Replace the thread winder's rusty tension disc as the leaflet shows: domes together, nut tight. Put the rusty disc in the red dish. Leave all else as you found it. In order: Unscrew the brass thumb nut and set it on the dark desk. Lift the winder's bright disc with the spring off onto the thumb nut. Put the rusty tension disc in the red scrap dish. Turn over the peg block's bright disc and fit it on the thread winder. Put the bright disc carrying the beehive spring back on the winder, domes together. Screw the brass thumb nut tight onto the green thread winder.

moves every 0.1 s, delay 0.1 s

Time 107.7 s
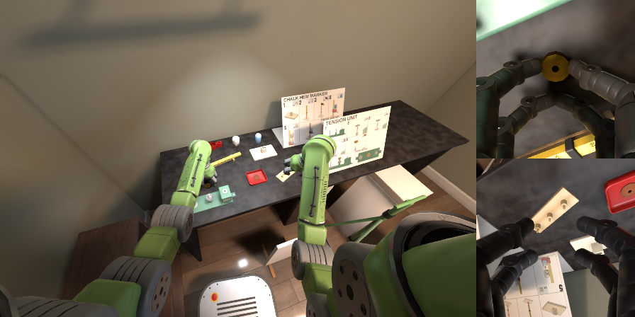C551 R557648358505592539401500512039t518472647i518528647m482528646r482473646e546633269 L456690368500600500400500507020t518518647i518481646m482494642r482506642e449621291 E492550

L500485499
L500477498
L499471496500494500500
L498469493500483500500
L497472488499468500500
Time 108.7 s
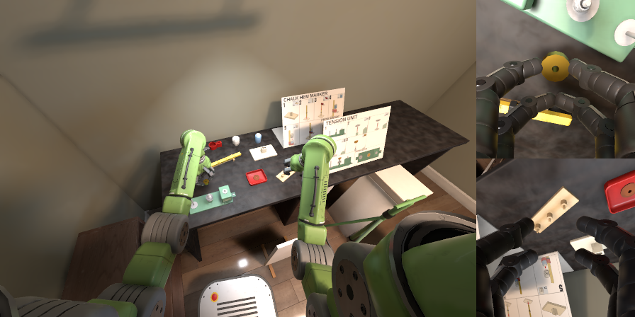C551 R557648358505592539401500512039t518472647i518528647m482528646r482473646e546633270 L454668357500600501443500418020t518518647i518481646m482494642r482506642e448616281 E492550

L501490474499440499500
L502493474499440499500
L504495474499439500500
L506497474499440500500
L508499475500440500500
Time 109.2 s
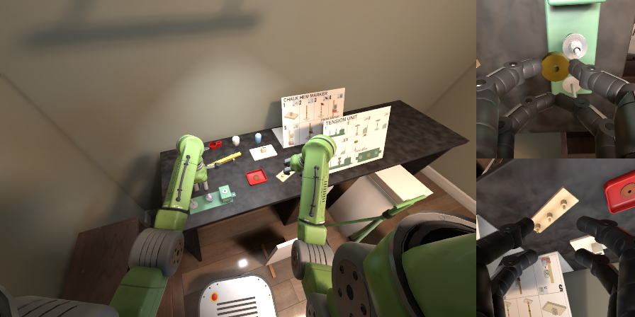C551 R557648358505592539401500512039t518472647i518528647m482528646r482473646e546633270 L455665345500600500544500410020t518518647i518481646m482494642r482506642e448612268 E492550

L510501476500440500500
L511502478499442500500
L510502480499445499500
L509502485500453499500
L507502489500465500500
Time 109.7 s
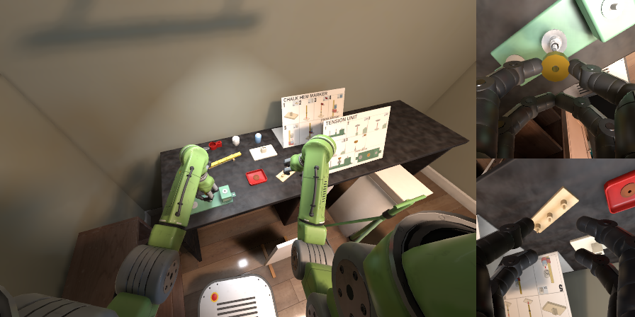C551 R557648359505592539401500512039t518472647i518528647m482528646r482473646e546633270 L460666336500600500598500479020t518518647i518481646m482494642r482506642e449608260 E492550

L505501493499479500500
L502500497499491500500
L500500499
hold
Le500524501
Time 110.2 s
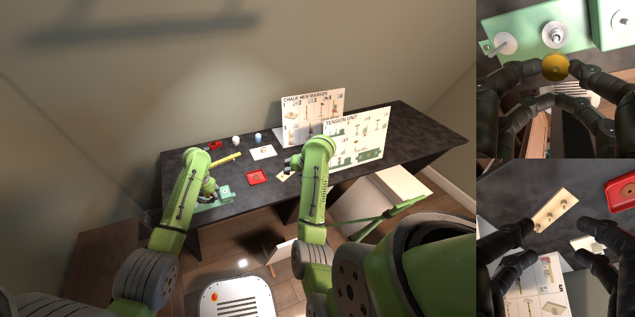C551 R557648359505592539401500512039t518472647i518528647m482528646r482473646e546633270 L462666333500600499600500505020t518518647i518481646m482494642r482506642e449607258 E492550

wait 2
Re500499501 L499503506e501509506
Re500498500 L499507512e501513512
L499510512
L499508507501500500500
L499506502
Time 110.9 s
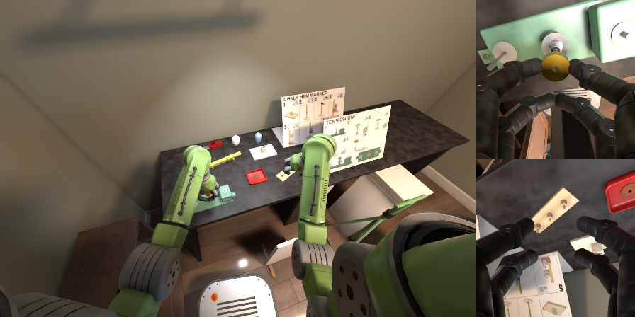C551 R557647359505592539401500512039t518472647i518528647m482528646r482473646e546631270 L462669338500600499600500505020t518518647i518481646m482494642r482506642e449610262 E492550

L500501499
hold
hold
hold
L500502500
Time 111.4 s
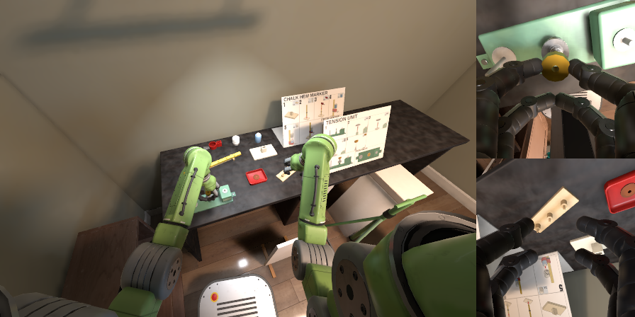C551 R557647359505592539401500512039t518472647i518528647m482528646r482473646e546631270 L462669338500600500600500505020t518518647i518481646m482494642r482506642e449610262 E492550

L500504499
L500506499
L500505499
hold
hold
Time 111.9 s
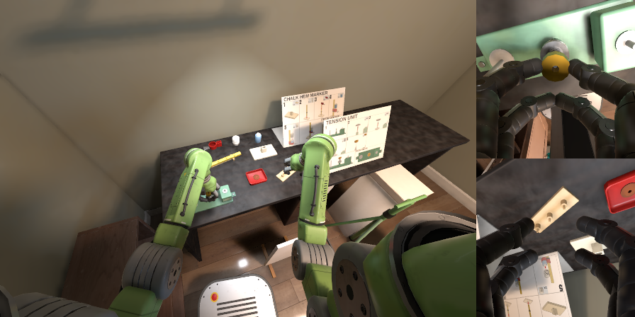C551 R557647358505592539401500512039t518472647i518528647m482528646r482473646e546631270 L462672338500600500600500505020t518518647i518481646m482494642r482506642e450611262 E492550

L496500499500523500500t500489496i500517494m500503499r500497499
L493500500500547500500t500490497i500515495m500502500r500499500
L492500502500558500500i500514495m500501500r500500501
L493500503500559500500t500491497i500513496m500499500
L494500505500559500500t500493497i500512496m500498500r500501500
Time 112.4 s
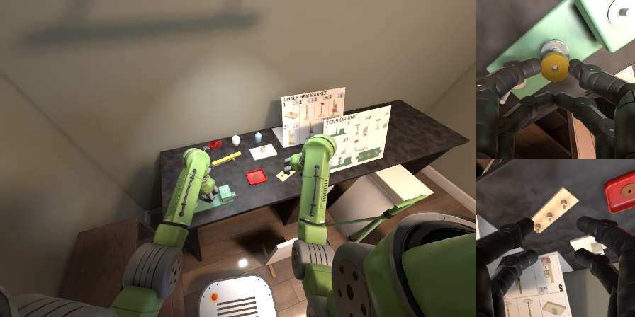C551 R557647359505592539401500512039t518472647i518528647m482528646r482473646e546631270 L459672339500600500584500446021t518518647i518480647m482493643r482507643e449614263 E492550

L495500506500559500500t500494498i500510497m500497501r500502501
L497500507500559500500m500497501r500503501
L499500507500560500500m500499501
L501500507500559500500r500501500
L503500507500559500500i500511497
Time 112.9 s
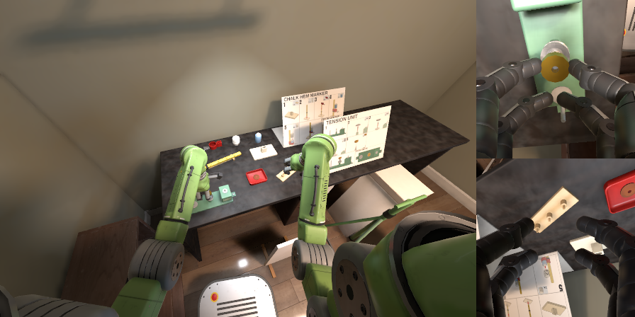C551 R557647358505592539401500512039t518472647i518528647m482528646r482473646e546631270 L457672343500600500495500400021t518518647i518480647m482490644r482510644e449617267 E492550

L505500506500559500500
L506500505500559500500
L507500503500559500500
L508500502500560500500
L509501500500559500500
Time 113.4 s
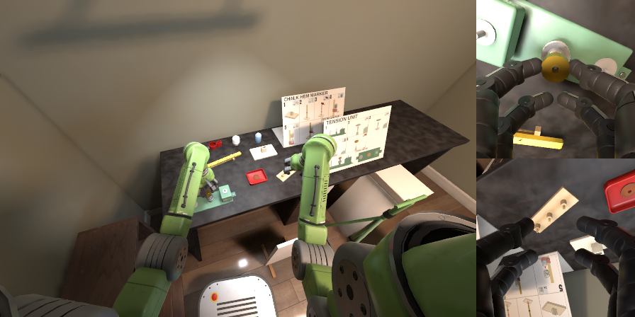C551 R557647358505592539401500512039t518472647i518528647m482528646r482473646e546631269 L459672346500600500411500454021t518518647i518480647m482490644r482510644e450620270 E492550

L509500498500559500500
L509500496500559500500
L508501495500559500500i499509497
L507501493500559500500i499509497m500499500r500501500
L506501492500559500500i499508497
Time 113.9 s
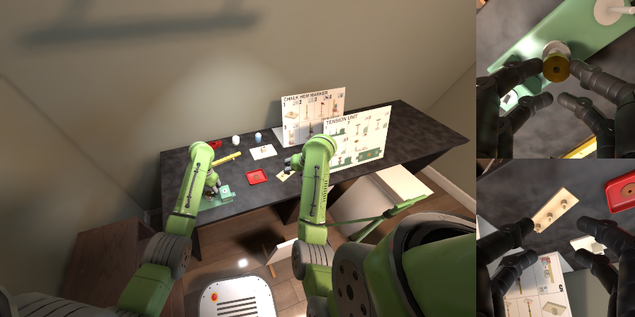C551 R557647358505592539401500512039t518472647i518528647m482528646r482473646e545631269 L464672346500600500416500554021t518519647i518481647m482490644r482510644e451623270 E492550

L505501491500559500500i499508497
L503500490500559500500t500492497i499509497m500501500r500499500
L501500490500559500500t500491497i499510497m500502499r500498499
L499501490500559500500t500490497i499510497m500503499
L498500490500559500500i499510497r500498499
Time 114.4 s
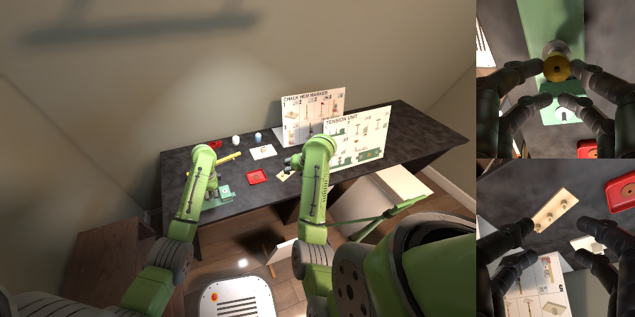C551 R557647358505592539401500512039t518472647i518528647m482528646r482473646e545631269 L466672342500600501505499600021t518519647i518481646m482491644r482509643e451628268 E492550

L496500491499555500500i499511497m500501500r500499500
L497501494499535500500i499510497
L498500497500514500500
Lt500492497i499509497m500498500r500501500
Li499508498m500498501r500502501
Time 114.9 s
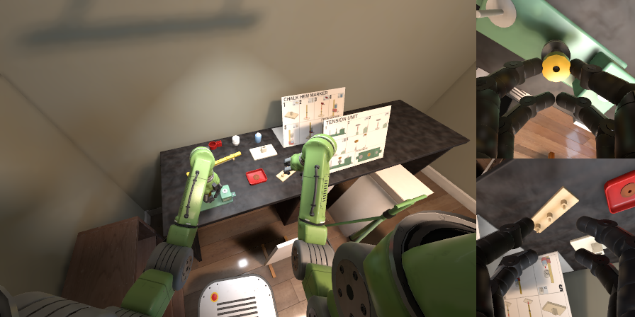C551 R557647358505592539401500512039t518472647i518528647m482528646r482473646e545631269 L465672340500600500563500577021t518519647i518481646m482492643r482508643e451630266 E492550

Lt500494498i499506498
Lt500498499i500502499m500501500r500499500
L500500499500499500500t500501500i500499500r500499499
Lt500501500i500499500m500500499r500500499
L500500499500495500500t500502500i500498500m500498500r500502500
L501500502500476500500t500502500i500498500m500497500r500503500
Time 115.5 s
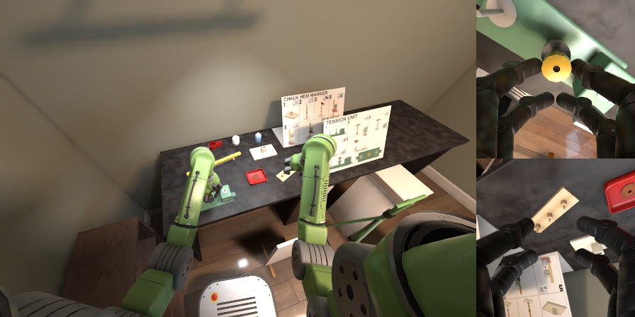C551 R557647358505592539401500512039t518472647i518528647m482528646r482473646e546631270 L465672340500600500561500579025t518521647i518480647m482491643r482509643e451630266 E492550

L502500505500455500500t500505500i500495500m500491501r500509501
L502499507500443500500m500488502r500511502
L501499507500441500500t500502499m500489502r500511502
L499499507501441500500i500499500m500492502r500507502
L497499507501441500500r500505502
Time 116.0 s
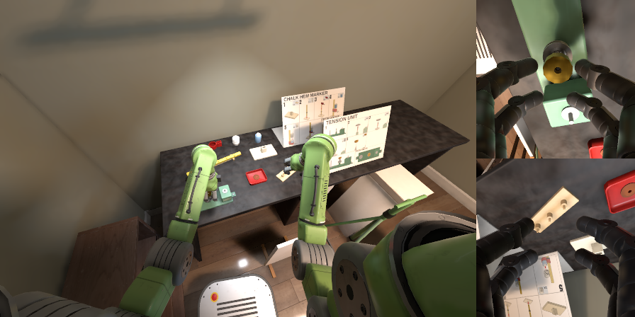C551 R557647358505592539401500512039t518472647i518528647m482528646r482473646e545631269 L465672343500600500473500596034t518525646i518475647m482478646r482522645e452625269 E492550

L495499506501442500500
L494499505500442500500
L493499504500442500500
L492499503501441500500e497495502
L492500501501441500500
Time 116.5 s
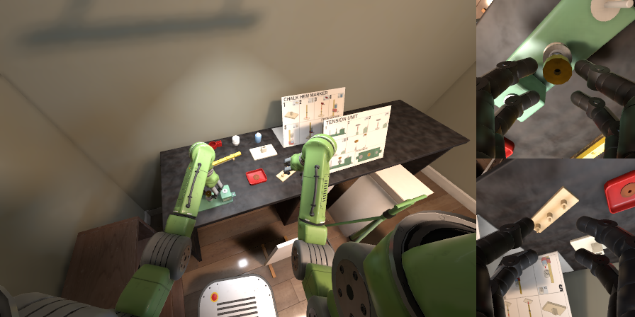C551 R557647358505592539401500512039t518472647i518528647m482528646r482473646e546631269 L463672346499600500407500536034t518525646i518475647m482476646r482525647e451621271 E492550

L492500499500441499500m500499500
L491499497500442500500
L492499495500442500500
L493499494500442500500
L494500493500442500500
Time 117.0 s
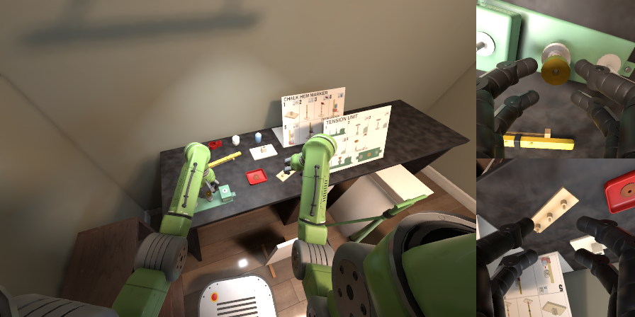C551 R557647358505592539401500512039t518472647i518528647m482528646r482473646e546631270 L459672345500600500429500430034t518525646i518475647m482475646r482525647e449616269 E492550

L496500492500441500500
L497499491500441500500e499496493
L498499491500442500500
L500500491500442500500
L502500491500442500500
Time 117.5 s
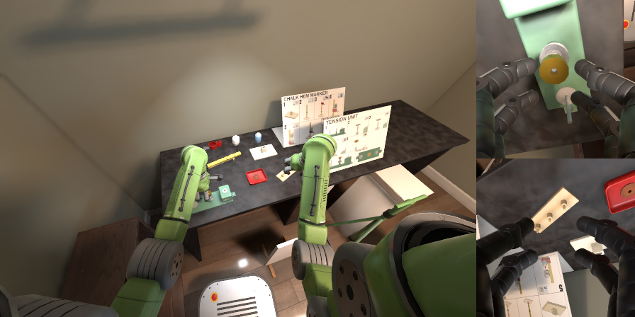C551 R557647358505592539401500512039t518472647i518528647m482528646r482473646e546631270 L457672341500600500524500403034t518525646i518475647m482475646r482525647e449613265 E492550

L504499492500441500500
Re500499501 L505499493500441500500e501499496
L507500494500441500500e502502497
L507500495500442500500e502502498
L507499497500446500500e502498499
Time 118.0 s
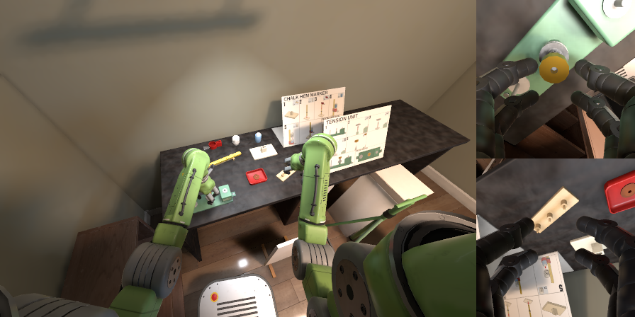C551 R557647358505592539401500512039t518472647i518528647m482528646r482473646e546631269 L460672338500600500596500472034t518525646i518475647m482475646r482525647e449612262 E492550

L504500498500464500500
hold
hold
L500499499
Lt500498500i500503500m500502500r500497500
Lt500492500i500505500m500504500r500495500
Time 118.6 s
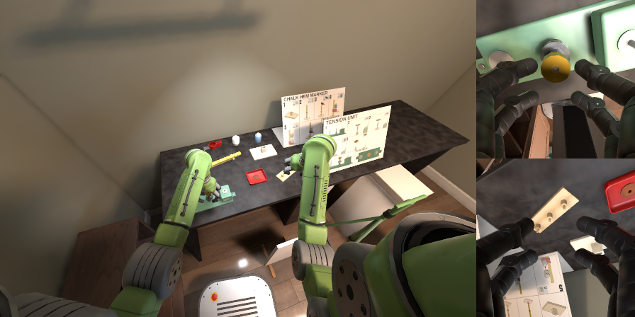C551 R557647358505592539401500512039t518472647i518528647m482528646r482473646e546631269 L462672338500600500600500503033t518525646i518475647m482475646r482524647e449611262 E492550

L500500499500501500500t500496500i500505500m500504500r500495500
L500500499500502500500t500496500i500505500m500504500r500495500
Lt500496500i500501500m500504500r500495500
L499499499500501500500m500504500
L499499499500505500500t500499500i500503499m500501500r500498499
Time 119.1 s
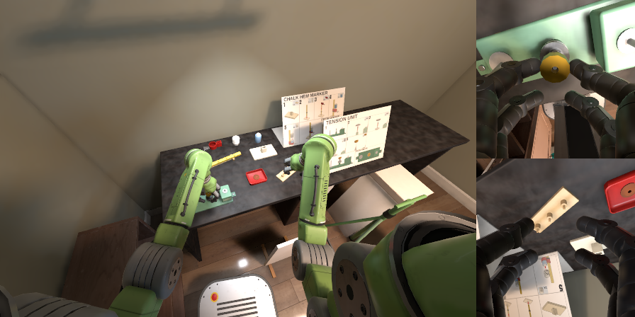C551 R557647359505592539401500512039t518472647i518528647m482528646r482473646e546631269 L462672338500600500600500501024t518519647i518478647m482481646r482517647e450611262 E492550

L496500499500524500500t500496498i500510497m500506498r500493497
L493500500500545500500t500491496i500516494m500511495r500488495
L492499502500556500500t500489495i500519493m500514494r500486494
L493499504500558500500t500490496m500510496
Re500499501 L494499505500558500500t500489496r500495498e499511507
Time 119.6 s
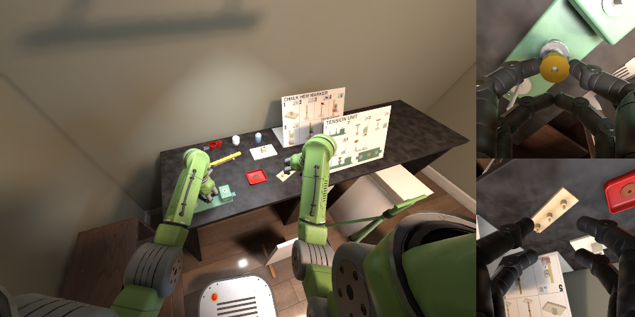C551 R557647358505592539401500512039t518472647i518528647m482528646r482473646e546631269 L459673339500600499575500434021t518518646i518480646m482492642r482505642e449614263 E492550

L496499506500559499500i500518494m500504499
L498499507500559499500
L500499507500559500500
L501499507501559500500
L503499507501558500500
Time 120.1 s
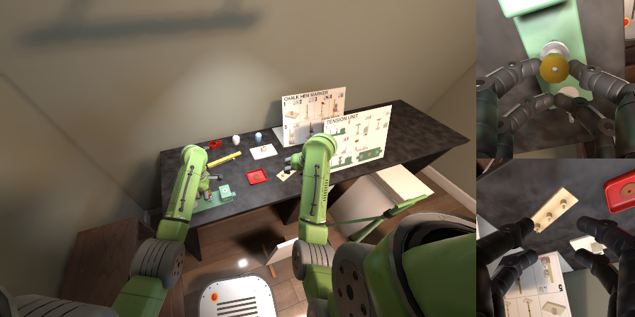C551 R557646358505592539401500512039t518472647i518528647m482528646r482473646e546630269 L457672342500600499492499400021t518517646i518480646m482492642r482505642e449617266 E492550

L505499506500558500500t500490497i500517494m500503499r500497499
L507499505500559500500
L508499503500559500500t500491497i500516495m500502500
L509499502500559500500i500515495r500498499
L509500500500559500500t501491497i500514496m500501500r500499500
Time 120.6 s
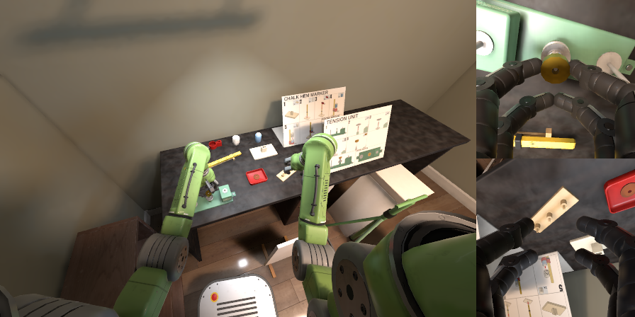C551 R557647358505592539401500512039t518472647i518528647m482528646r482473646e546630269 L460672346499600500406499466021t518518647i518481647m482492643r482505642e450621270 E492550

R500499498 L509500498500558500500t501492497i500512496m500500499
L509500496500558500500m500499500r500500501
L508500494499558500500t500492497i500510496r500501500
L507500493499559500500i500510497
L506500492500559500500
